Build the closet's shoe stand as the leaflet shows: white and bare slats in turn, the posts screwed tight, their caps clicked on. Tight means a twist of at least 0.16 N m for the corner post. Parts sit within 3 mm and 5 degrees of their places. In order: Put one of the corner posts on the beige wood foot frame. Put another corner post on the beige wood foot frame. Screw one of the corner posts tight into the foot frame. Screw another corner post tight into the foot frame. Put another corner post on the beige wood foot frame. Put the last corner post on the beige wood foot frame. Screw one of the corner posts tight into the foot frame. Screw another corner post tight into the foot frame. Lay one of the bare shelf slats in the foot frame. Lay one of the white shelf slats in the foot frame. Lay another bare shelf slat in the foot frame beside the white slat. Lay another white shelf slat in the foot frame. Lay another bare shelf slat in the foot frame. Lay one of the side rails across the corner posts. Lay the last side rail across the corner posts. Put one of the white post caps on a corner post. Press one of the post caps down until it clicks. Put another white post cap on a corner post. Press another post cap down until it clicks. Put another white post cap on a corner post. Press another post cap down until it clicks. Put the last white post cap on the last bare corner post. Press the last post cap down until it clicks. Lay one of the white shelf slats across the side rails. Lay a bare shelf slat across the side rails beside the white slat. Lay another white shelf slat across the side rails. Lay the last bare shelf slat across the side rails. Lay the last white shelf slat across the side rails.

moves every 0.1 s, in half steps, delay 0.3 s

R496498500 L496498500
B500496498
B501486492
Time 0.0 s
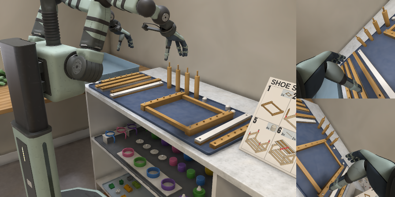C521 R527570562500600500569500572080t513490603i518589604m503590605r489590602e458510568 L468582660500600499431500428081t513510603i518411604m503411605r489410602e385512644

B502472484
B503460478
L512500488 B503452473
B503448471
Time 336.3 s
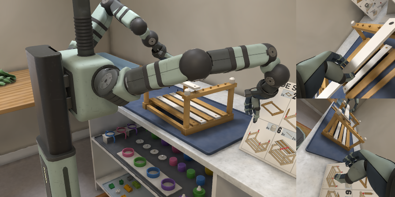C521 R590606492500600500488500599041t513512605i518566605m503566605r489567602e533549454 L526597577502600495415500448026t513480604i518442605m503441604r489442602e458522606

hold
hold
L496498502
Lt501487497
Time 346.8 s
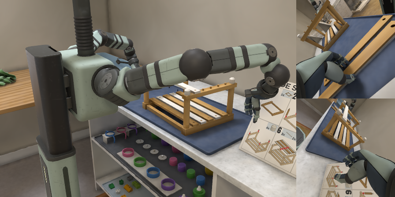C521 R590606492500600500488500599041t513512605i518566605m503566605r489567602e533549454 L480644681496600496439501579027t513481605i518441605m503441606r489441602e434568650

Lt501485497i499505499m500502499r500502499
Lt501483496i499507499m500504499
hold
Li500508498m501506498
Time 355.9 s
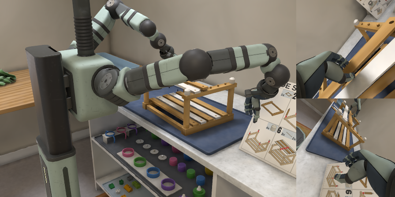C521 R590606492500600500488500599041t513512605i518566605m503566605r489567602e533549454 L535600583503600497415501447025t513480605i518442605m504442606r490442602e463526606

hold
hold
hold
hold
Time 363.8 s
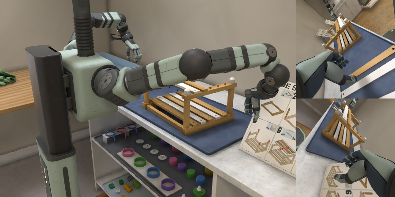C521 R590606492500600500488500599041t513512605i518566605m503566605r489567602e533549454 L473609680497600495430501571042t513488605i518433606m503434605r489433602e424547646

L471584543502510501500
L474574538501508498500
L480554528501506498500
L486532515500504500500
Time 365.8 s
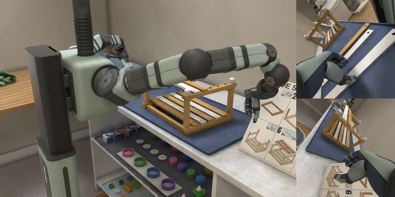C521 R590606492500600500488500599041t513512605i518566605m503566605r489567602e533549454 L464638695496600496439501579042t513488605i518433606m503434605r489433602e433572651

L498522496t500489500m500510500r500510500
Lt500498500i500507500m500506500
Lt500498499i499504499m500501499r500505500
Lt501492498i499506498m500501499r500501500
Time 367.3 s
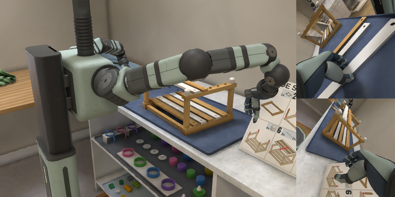C521 R590606492500600500488500599041t513512605i518566605m503566605r489567602e533549454 L463646695497600496439501579026t513481605i518444606m503443605r490443602e433577651

L498456496
L499474497
hold
L498498499
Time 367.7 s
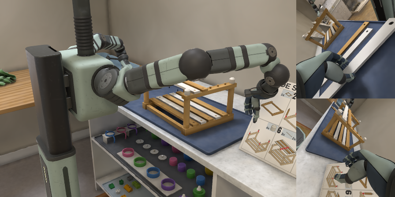C521 R590606492500600500488500599041t513512605i518566605m503566605r489567602e533549454 L463637695497600496439501579025t513481605i518444606m503443605r490443602e431570651

hold
L499494494502498501500
L506478487502496501500
L515458476500492500500
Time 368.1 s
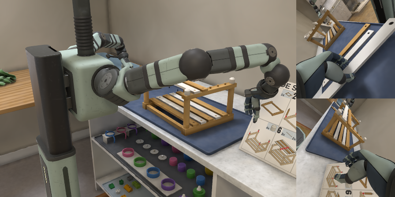C521 R590606492500600500488500599041t513512605i518566605m503566605r489567602e533549454 L464636695497600496439501579025t513481605i518444606m503443605r490443602e432569651

L524438461500486500500
L531420451500482500500e470428484
L534410446500480500500e466436483
L535410444500478500500t500484496r500503499e463448484
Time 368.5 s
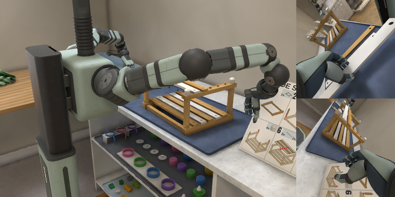C521 R590606492500600500488500599041t513512605i518566605m503566605r489567602e533549454 L467628690497600496434501575025t513481605i518444606m503443605r490443602e428559650

L539414442500478500500
L544420438500476500500
L547426433500474500500
L550434428500472500500
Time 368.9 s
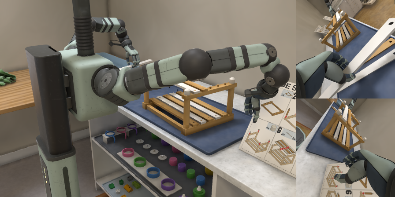C521 R590606492500600500488500599041t513512605i518566605m503566605r489567602e533549454 L477607677497600496421500562025t513481605i518444606m503443605r490444602e418547647

L556446422500470500500
L558458418498468499500
L560470415499466497500
L562478412499466497500
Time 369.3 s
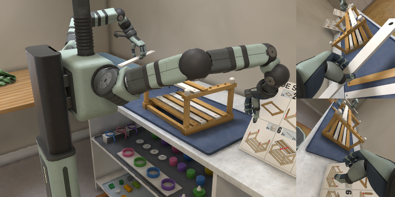C521 R590606492500600500488500599041t513512605i518566605m503566605r489567602e533549454 L489595661497600496410499543025t513481605i518444606m503443605r490444602e410545645

L564488410498466499500
L564496410498464499500e544484494
L564500410498464499500e554478489
L562498412498466499500e568468479
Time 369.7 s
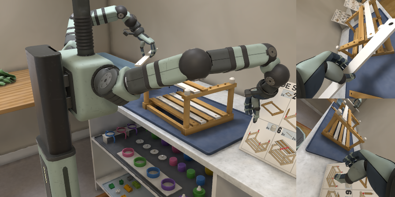C521 R590606492500600500488500599041t513512605i518566605m503566605r489567602e533549454 L502591644499600496402499522025t513481605i518444606m503443605r490444602e412543644

L562498412498466499500e578462469
L564500410500464500500e588460458
L564500410500464500500
L562500412498466499500
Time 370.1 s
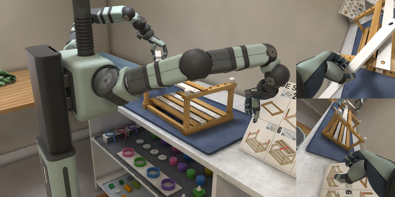C521 R590606492500600500488500599041t513512605i518566605m503566605r489567602e533549454 L516591625499600496400499495025t513481605i518444606m503443605r490444602e425537640

L562500412498466499500
L560502415500464500500
L559506417500466500500
L552512424501470498500
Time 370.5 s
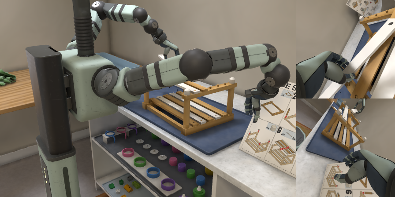C521 R591606492500600500488500599041t513512605i518566605m503566605r489567602e533549454 L531591605500600496405499470025t513481605i518444606m503443605r490444602e446528626

L536518447501478498500e563512438
L518520471500488500500t499484496i500509498m501503499r500502499
L506514490498494499500
hold
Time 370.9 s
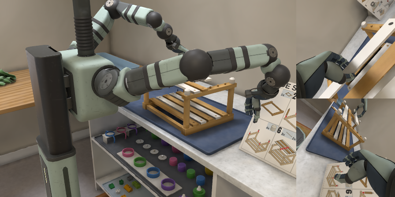C521 R591606491500600500488500599041t513512605i518566605m503566605r489567602e533549454 L544594589501600497414499448025t513481605i518444606m503443605r490444602e463527607

hold
hold
hold
hold
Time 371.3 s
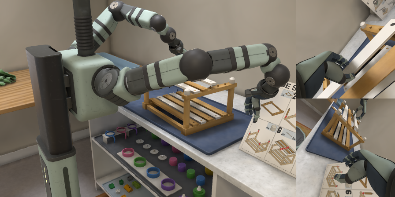C521 R590606492500600500488500599041t513512605i518566605m503566605r489567602e533549454 L544596588501600496415499447026t512481605i518444606m504443605r489443602e466528606

hold
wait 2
L496498502
L495498504
hold
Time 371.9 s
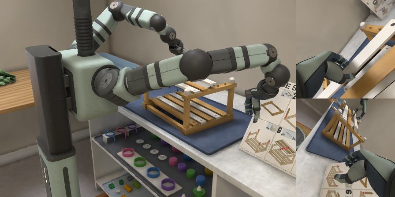C521 R591606492500600500488500599041t513512605i518566605m503566605r489567602e533549454 L544595588501600496415499447026t512481605i518444606m504443605r489443602e466528606

hold
hold
L496500500
L496504500501500498500t501484496r500502499
L496508500499500497500
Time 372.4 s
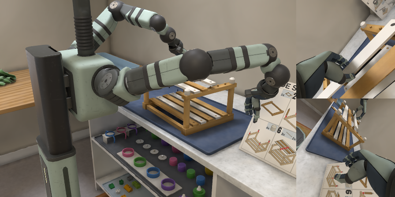C521 R591606492500600500488500599041t513512605i518566605m503566605r489567602e533549454 L544595588501600496415499447026t512481605i518444606m504443605r489443602e465528606

L497510498
L497508498499500497500
hold
L494502501
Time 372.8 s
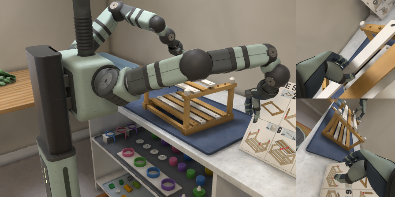C521 R591606492500600500488500599041t513512605i518566605m503566605r489567602e533549454 L544597588502600496415500447026t512481605i518444606m504443605r489443602e466529607

L496504502
L497506501
L497506501
L497508501
